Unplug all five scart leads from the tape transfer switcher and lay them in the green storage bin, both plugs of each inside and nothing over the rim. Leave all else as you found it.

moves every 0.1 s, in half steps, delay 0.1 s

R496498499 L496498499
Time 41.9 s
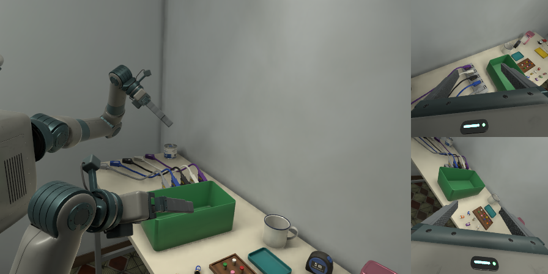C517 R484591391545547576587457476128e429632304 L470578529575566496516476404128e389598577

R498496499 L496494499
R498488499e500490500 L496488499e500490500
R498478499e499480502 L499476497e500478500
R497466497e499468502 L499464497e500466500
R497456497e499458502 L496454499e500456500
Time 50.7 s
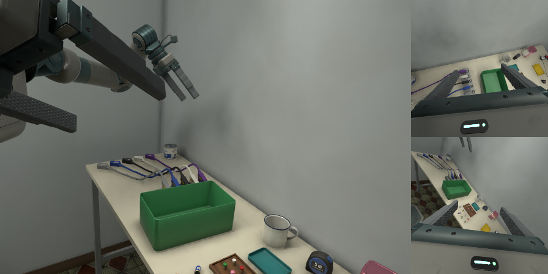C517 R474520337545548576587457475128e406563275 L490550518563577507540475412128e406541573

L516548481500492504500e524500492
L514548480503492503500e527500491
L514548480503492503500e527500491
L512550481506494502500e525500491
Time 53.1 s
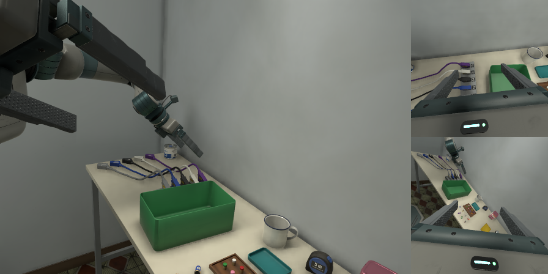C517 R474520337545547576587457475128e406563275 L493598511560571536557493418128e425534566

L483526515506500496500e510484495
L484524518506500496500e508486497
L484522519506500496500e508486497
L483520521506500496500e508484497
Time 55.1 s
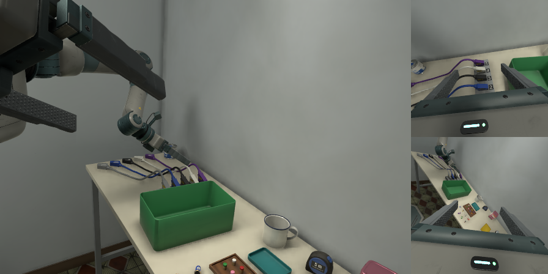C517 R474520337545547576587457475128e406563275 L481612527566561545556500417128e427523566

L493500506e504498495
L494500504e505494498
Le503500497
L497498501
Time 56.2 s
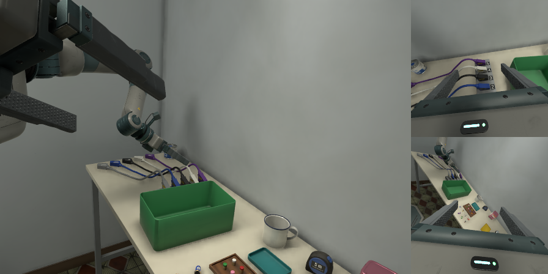C517 R474520337545547576587457475128e406563275 L481612528566561545557500417128e427523566

hold
hold
L484516492501500498460e513522490
L469536481501500498460e520546482
L450560468500500500465e535564471
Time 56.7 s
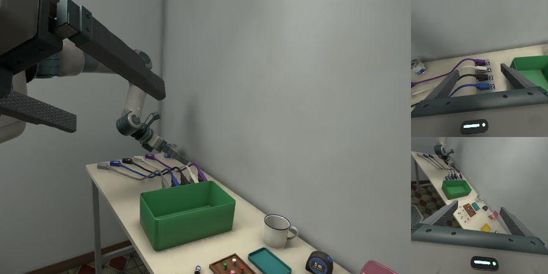C517 R474520337545547576587457475128e406563275 L479613527566560545557500418096e428526565

L443572460e547574458
L434582455500500500500
L430586453
L435578457
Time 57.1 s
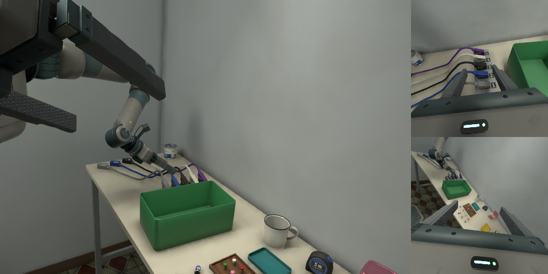C517 R474520337545548576587457475128e406563275 L471624521566560545557500418076e434536560

L447562466e514582460
L465540480e499554480
Le494528493
R497498501
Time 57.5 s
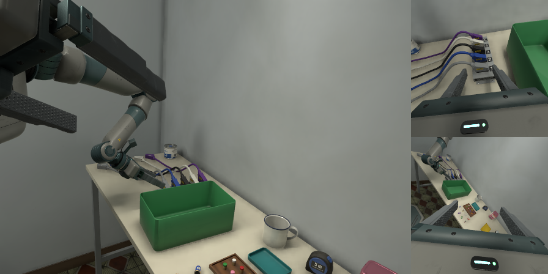C517 R474520337545547576587457476128e406563275 L461637515566560546557500418076e438552552

hold
hold
L510508506e489502506
L521518513e479504515
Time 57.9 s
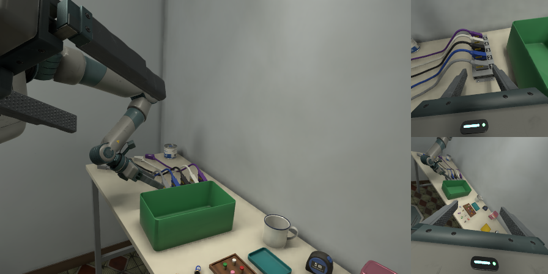C517 R474520337545547576587457475128e406563275 L461637514566560545557500418076e438552552

L532528521e471506519
L535530525e470504521
L534528524
L527522519
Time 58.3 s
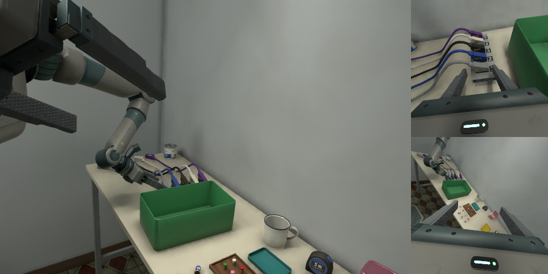C517 R474520337545547576587457475128e406563275 L467642518566560546557500418076e433553555

L515512510
L507504505
hold
L498498499500500500460
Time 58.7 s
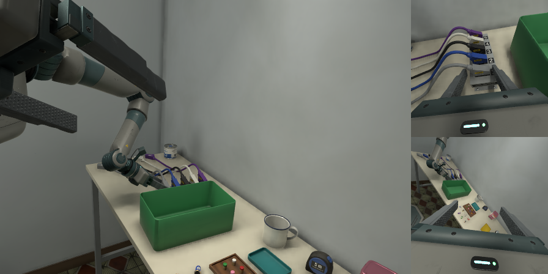C517 R475520337545547576587457475128e406563275 L470645520566560545557500418076e433552556

L498498499500500500460
L498498499500500500460
L497498501500500500490
L497498503500500500490
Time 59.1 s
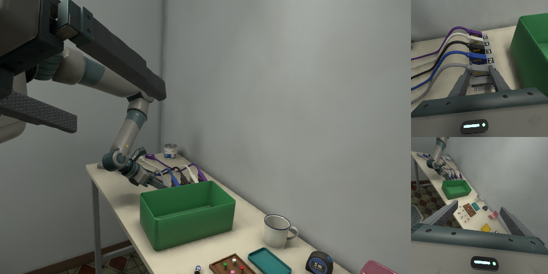C517 R475520337545547576587457475128e406563275 L470645520566560545557500418055e433552556

L497492501500500500490
L496484500
L496476500
L494468500
L494460500
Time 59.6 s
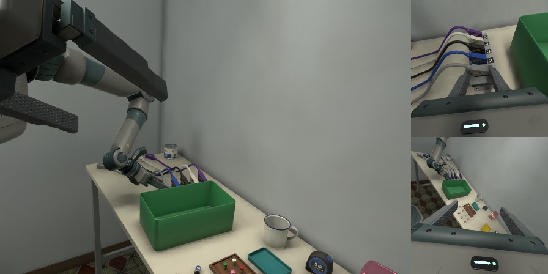C517 R475521338545548576587458475128e406563275 L470645520565562545557500418055e432552556

L494458500
L494476498
hold
L502498501
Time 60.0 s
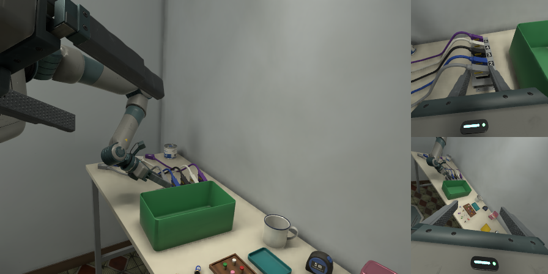C517 R474520337545547576587457475128e406563275 L469639520566560545557500418055e431549558

hold
hold
hold
L500484504500496500500
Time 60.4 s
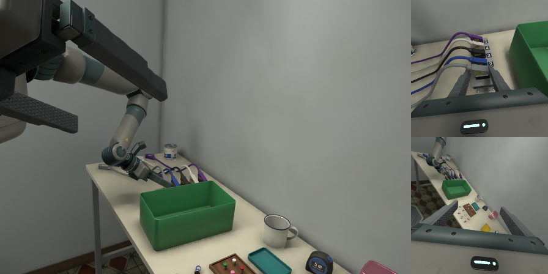C517 R475521337545547576587457475128e406563275 L469639520566560545557500418055e431549558

L503472508499494502500
L509456514497490503500
L510448519496490505500
L509442521496488505500
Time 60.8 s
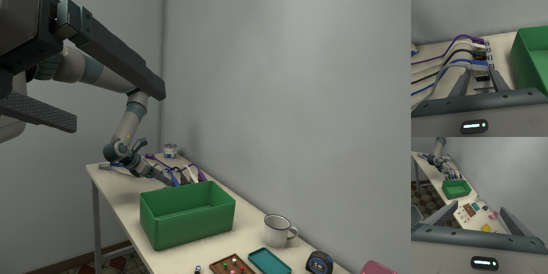C517 R475520337545547576587457475128e406563275 L471634521563562547560500420055e429545561

L509436521496488505500
L512420524494486504500
L514404529494484504500
L517388533493480506500e463432533
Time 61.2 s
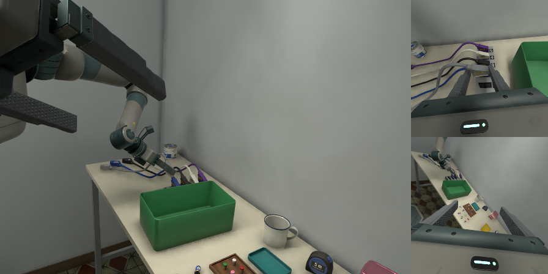C517 R475520337545547576587457475128e406563275 L473622525557565550566499425055e424535566

L517380534493480506500e463432528
L517374534493478506500
L514372531493480506500
L511370521495480507500
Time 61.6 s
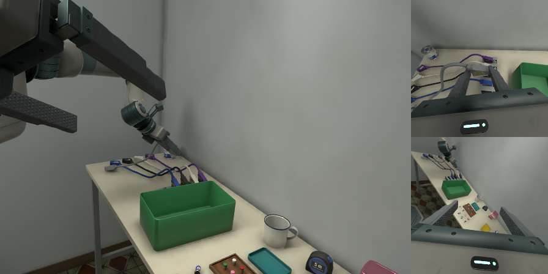C517 R474520337545547576587457475128e406563275 L476601531548570553575498434055e416524572

L509370514495482507500
L510372502496486505500
L510376491497488503500
L511380478
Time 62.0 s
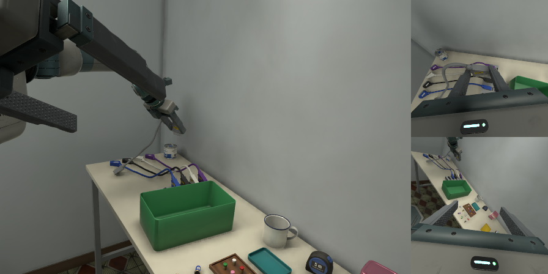C517 R475520337545547576587457475128e406563275 L478579533540574554581499441055e415518572

L511388468501496503500e550460477
L508410464501498503500e551450475
L505432465e547442473
L504446469e537440476
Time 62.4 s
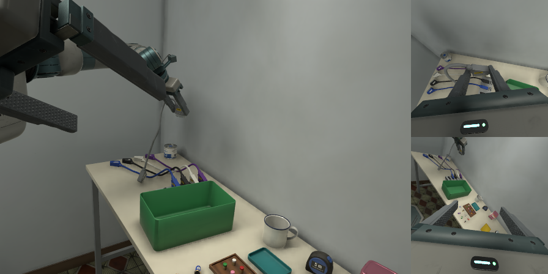C517 R475520337545547576587457475128e406563275 L480561528538574555582499443055e422511569

L503450471500498500500e533440476
L505444461500500500500e538432468
L506428440503504499500e552416454
L511416416505510498500e562392434
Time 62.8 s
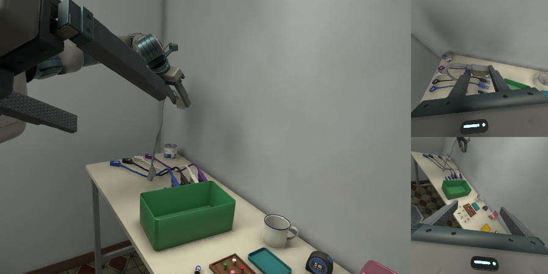C517 R474520337545547576587457475128e406563275 L482552522538574555583499444055e428499564

L512414397506512496500e565370418
L514420389506512496500e556354402
L514426387506512496500e543348390
L517432386506514496500e537366385
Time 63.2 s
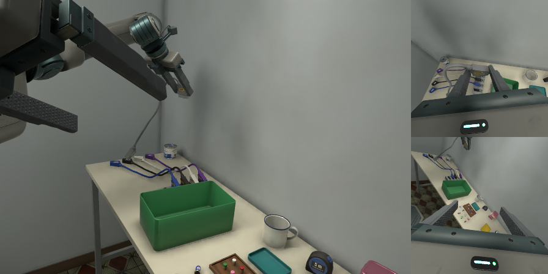C517 R475520337545548576587457475128e406563275 L484537504544571554578499438055e438474547

L519438385503514497500e528378380
L525446383503514497500e530402381
L529454382504514495500e534424380
L534462380504514495500e542450383
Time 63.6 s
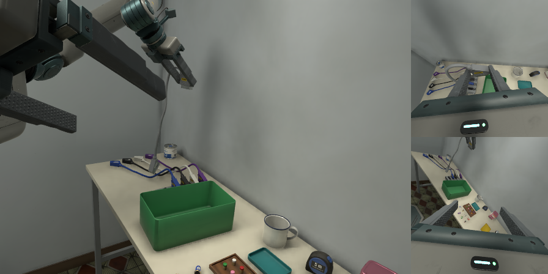C517 R474520337545547576587457475128e406563275 L488527484550569553573499432055e443455526

L537470379504516495500e543464386
L541478379504516495500e543476386
L545484380505516493500e541484385
L545490385504514495500e540494389
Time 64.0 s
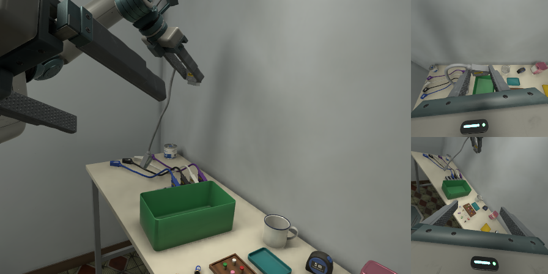C517 R475521337545547576587457475128e406563275 L496522462556566550567499426055e451449506

L545494391504514495500e534500397
L540498404504512495500
L537502418504512495500
L532502431503510497500
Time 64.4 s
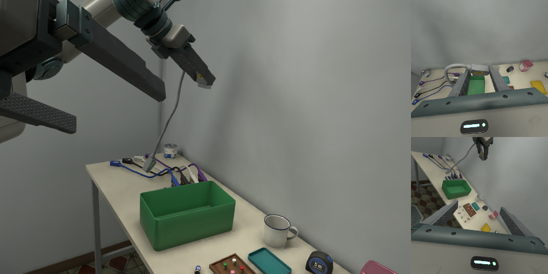C517 R474521337545547576587457475128e406563275 L504521443562562548561500421055e456449489

L528502440503510497500
L524502449
L519502458501506496500
L512500470501504498500
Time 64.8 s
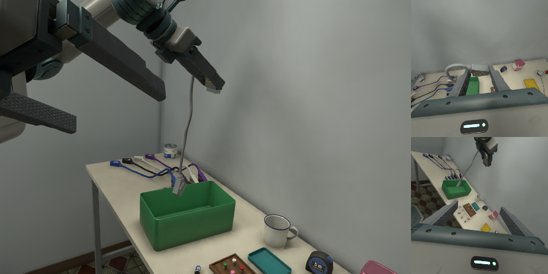C517 R474521337545547576587457475128e406563275 L509522432565561546557501418055e458451479

L505498487
hold
hold
hold
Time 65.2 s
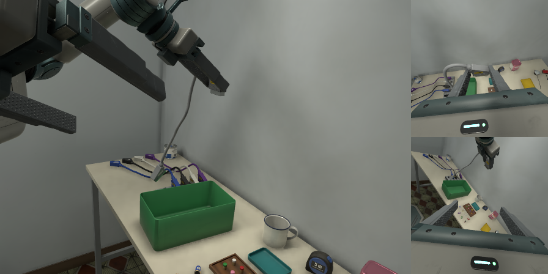C517 R474521337545547576587457475128e406563275 L510522429566560545556500417055e459452478

hold
hold
hold
L498498506
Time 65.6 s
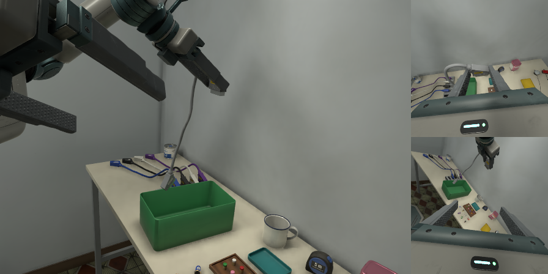C517 R474521337545547576587457475128e406563275 L510522429566560545556500417055e459452478

hold
hold
hold
hold
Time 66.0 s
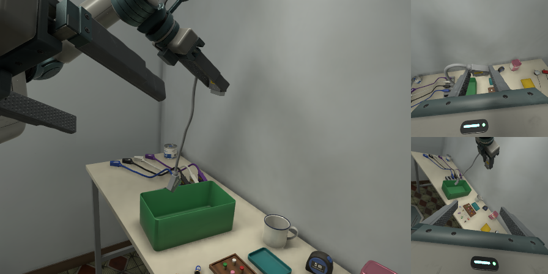C517 R474521337545547576587457475128e406563275 L510522429566560545556500417055e459452478

L497498503
hold
hold
hold
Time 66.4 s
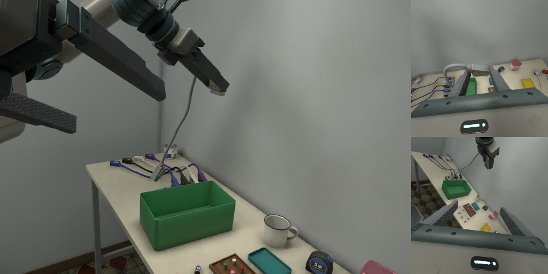C517 R474521337545547576587457475128e406563275 L510522429566560545556500417055e459452478

hold
hold
hold
hold
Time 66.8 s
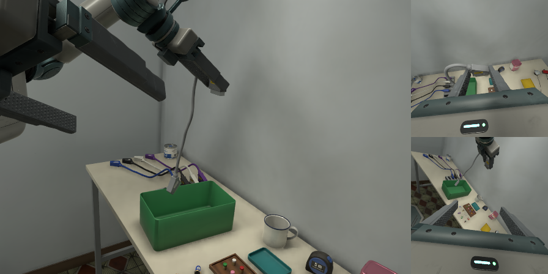C517 R474521337545547576587457475128e406563275 L510522429566560545556500417055e459452478

hold
hold
hold
hold
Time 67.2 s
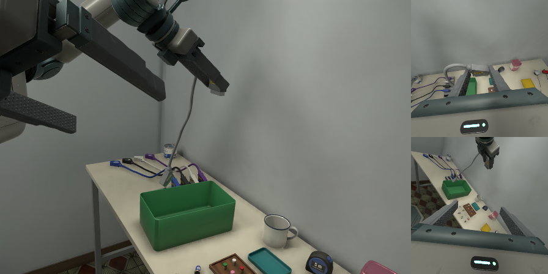C517 R474521337545547576587457475128e406563275 L510522429566560545556500417055e459452478

hold
hold
hold
hold
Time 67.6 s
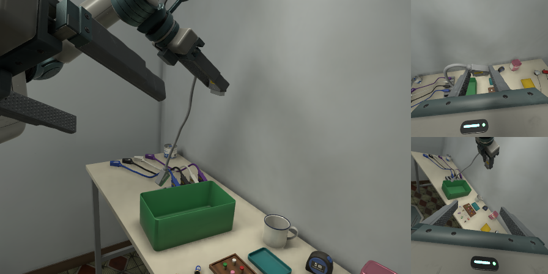C517 R474521337545547576587457475128e406563275 L510522429566560545556500417055e459452478

hold
hold
hold
hold
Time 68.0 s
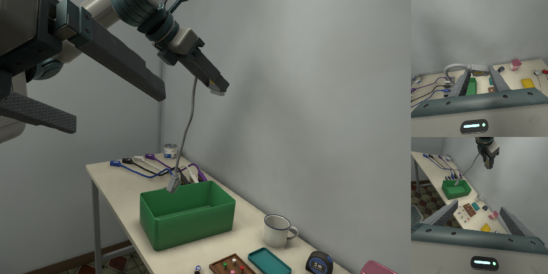C517 R474521337545547576587457475128e406563275 L510522429566560545556500417055e459452478

hold
hold
hold
hold
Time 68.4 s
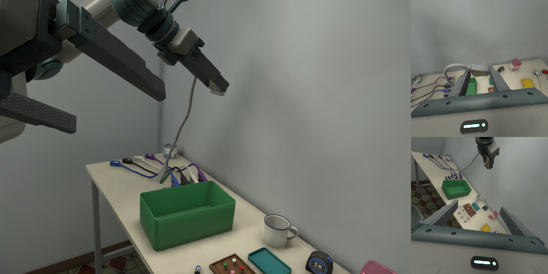C517 R474521337545547576587457475128e406563275 L510522429566560545556500417055e459452478

hold
hold
hold
hold
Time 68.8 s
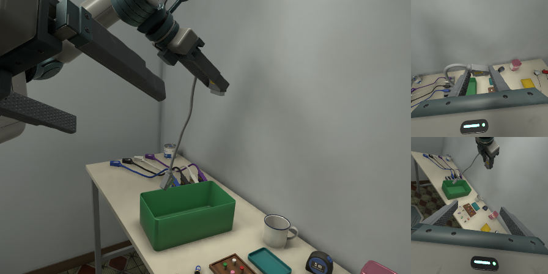C517 R474521337545547576587457475128e406563275 L510522429566560545556500417055e459452478

hold
hold
hold
hold
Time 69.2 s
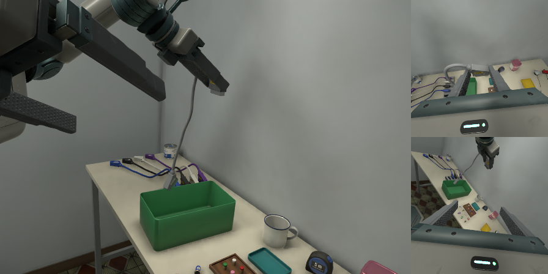C517 R474521337545547576587457475128e406563275 L510522429566560545556500417055e459452478

hold
hold
hold
hold
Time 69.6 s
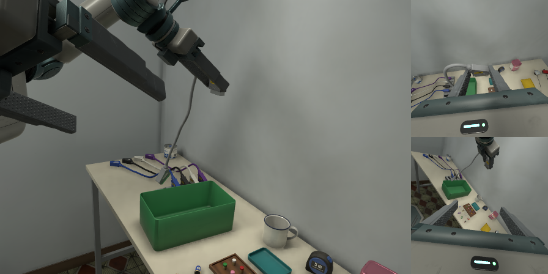C517 R474521337545547576587457475128e406563275 L510522429566560545556500417055e459452478

hold
hold
hold
hold
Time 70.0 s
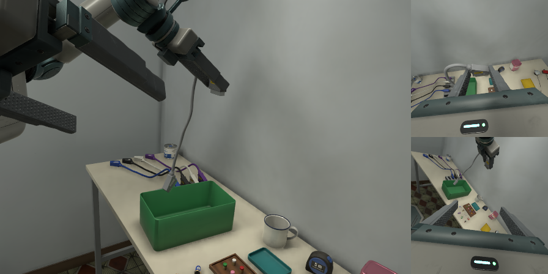C517 R474521337545547576587457475128e406563275 L510522429566560545556500417055e459452478

hold
hold
hold
hold
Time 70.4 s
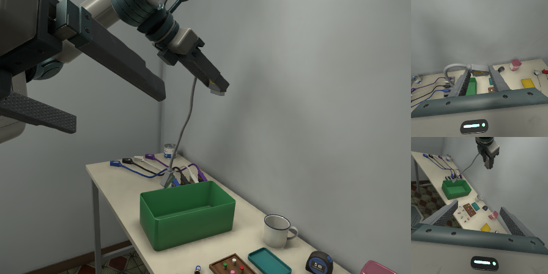C517 R474521337545547576587457475128e406563275 L510522429566560545556500417055e459452478

hold
hold
hold
hold
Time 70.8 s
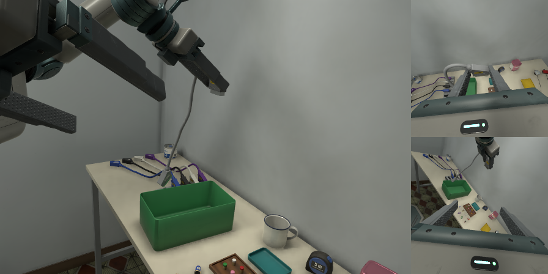C517 R474521337545547576587457475128e406563275 L510522429566560545556500417055e459452478

hold
hold
hold
hold
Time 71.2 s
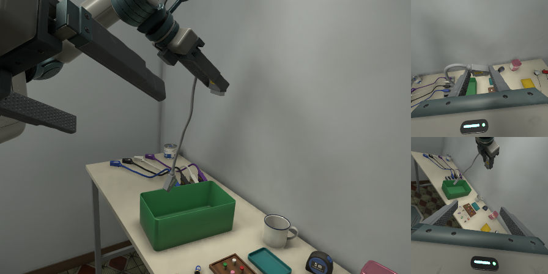C517 R474521337545547576587457475128e406563275 L510522429566560545556500417055e459452478

hold
hold
hold
hold
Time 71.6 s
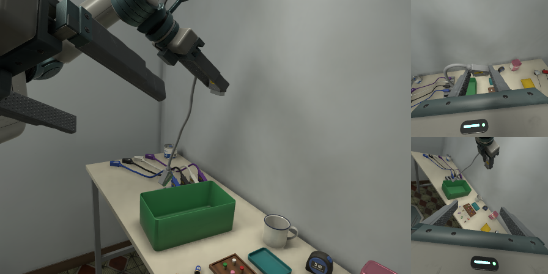C517 R474521337545547576587457475128e406563275 L510522429566560545556500417055e459452478

hold
hold
hold
hold
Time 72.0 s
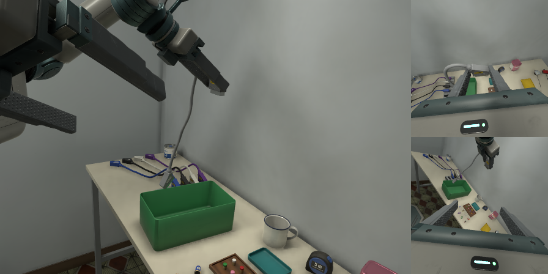C517 R474521337545547576587457475128e406563275 L510522429566560545556500417055e459452478

hold
hold
hold
hold
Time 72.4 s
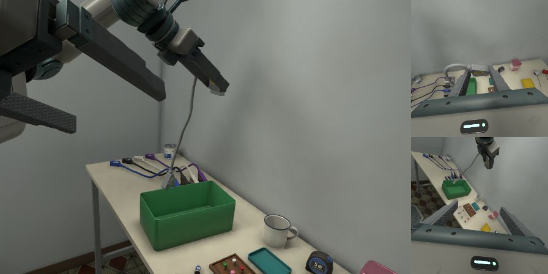C517 R474521337545547576587457475128e406563275 L510522429566560545556500417055e459452478

hold
hold
hold
L497526503
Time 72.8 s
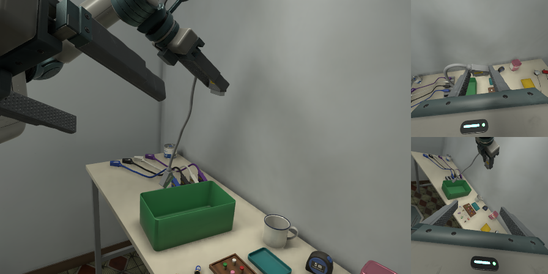C517 R474521337545547576587457475128e406563275 L510522429566560545556500417055e459452478

L497556503e520528487
L496594505e532546478
L491612507e539556477
L469614520500502500500e537556487
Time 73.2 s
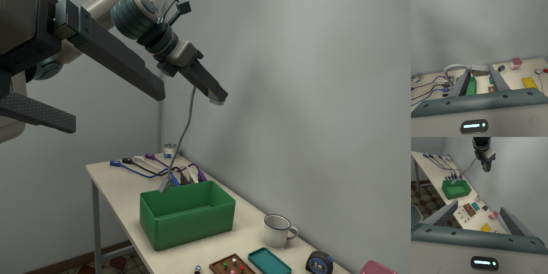C517 R474520337545547576587457475128e406563275 L510533429566560545556500417055e463458475

L446604534e530548499
L443594542498506506500e526546517
L463590539497512512500e526548532
L497592529495522517500e524552554
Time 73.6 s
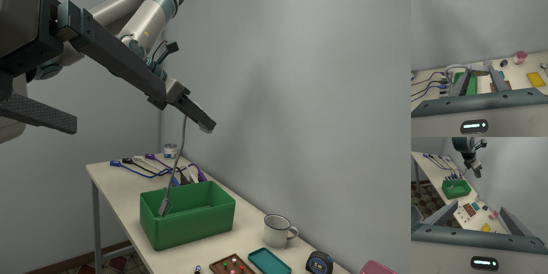C517 R475521337545547576587458475128e406563275 L504550433567560544555500416055e467464476

L526592521495530524500
L541594516494534526500
L546592514492536527500
L544592513492538527500
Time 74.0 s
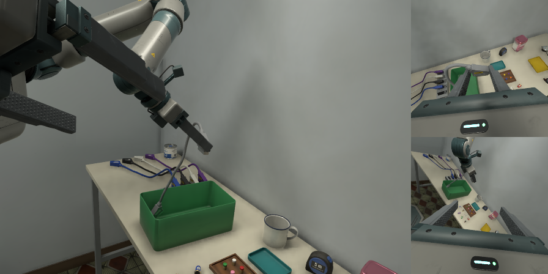C517 R475521337545547576587457475128e406563275 L507569438564571530538504408055e471476490

L544590513492538527500e507584602
L542588514492538525500e503586596
L540588518492536525500e498580587
L533586530494536526500e490578584
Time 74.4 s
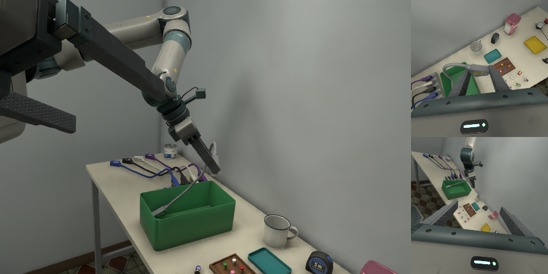C517 R474520337545547576587457475128e406563275 L515585440556582513516505401055e472489506

L524584542496536526500e485574582
L515580555501538526500e480566578
L507576565501538524500e475564574
L501572569503538525500e474554567
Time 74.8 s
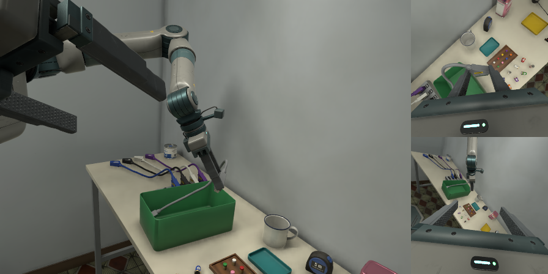C517 R475521337545547576587457475128e406563275 L520601447543590501493505400055e469501521

L493572568505536526500e479550552
L470576561507536526500e480554546
L442582555509536525500e484554535
L416586544510536523500
